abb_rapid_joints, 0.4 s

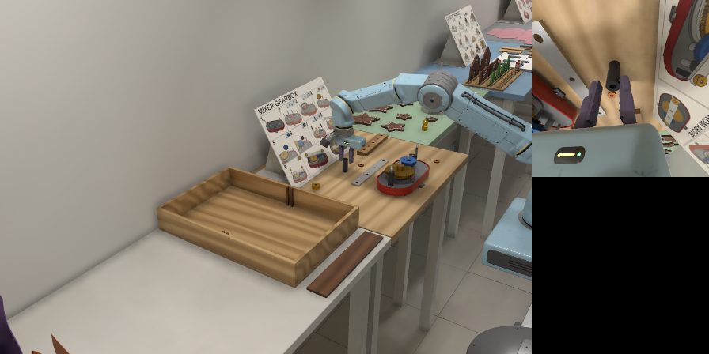R joints -15 56 -18 60 -6 78 65, 720 79 903, 0 0 -100, 100 1 0, 27. Torso joints 489. Base. Camera -121 1568 1702, 56 -70 -46, -79 -61 -4
MoveAbsJ [-14.8,56.4,-17.8,59.9,-5.9,77.9,65.4], vmax, fine, tool0;
g_MoveTo 26.7;
Set_torso [488.5];
Set_base [0.0,0.0,0.0];

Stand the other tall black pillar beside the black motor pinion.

MoveAbsJ [-14.7,57.0,-17.6,60.5,-5.4,76.5,65.7], vmax, fine, tool0;
Set_base [0.0,0.2,0.0];
